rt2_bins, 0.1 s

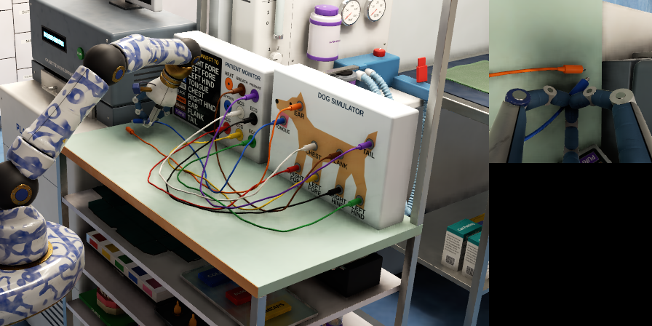R 537 234 32, -25 43 -87, 53 81 25, 1, tips 0 -9 131, 6 3 128, -7 6 132. Base. Camera -543 -1580 842, 57 72 -40, 80 -60 5

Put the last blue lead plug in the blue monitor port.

0 128 128 128 128 128 128 255 128 126 129 130 129 129 126 129 129 128 128 128
